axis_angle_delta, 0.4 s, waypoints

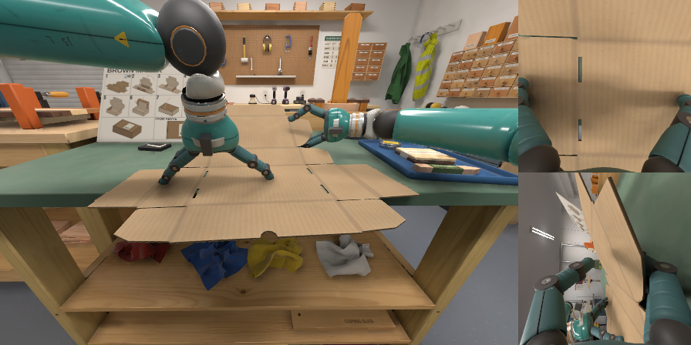R 715 -101 927, 42 90 -10, 12 -16 -98, 36, tips 0 -24 144, 12 26 146, -12 31 146. L 517 83 848, 36 4 -93, 5 -100 -2, 126, tips 0 103 125, 12 -101 129, -12 -104 127. Base. Head 0 24. Camera 195 0 1011, 91 0 -41, 0 -100 0

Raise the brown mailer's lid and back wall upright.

right position: -5.0 0.0 4.0; rotation: -0.18 -0.84 0.51 28.1; gripper: 4.4; thumb: 0.0 -0.7 0.1; index: 0.0 0.5 0.1; middle: 0.0 -0.2 0.0
left position: -0.1 0.1 -1.1; rotation: 0.74 0.65 -0.15 0.5; thumb: 0.0 -0.1 0.0; index: 0.0 -0.1 -0.1; middle: 0.0 0.6 0.4
base: 0.1 0.0 0.0
head: 0.0 -0.1
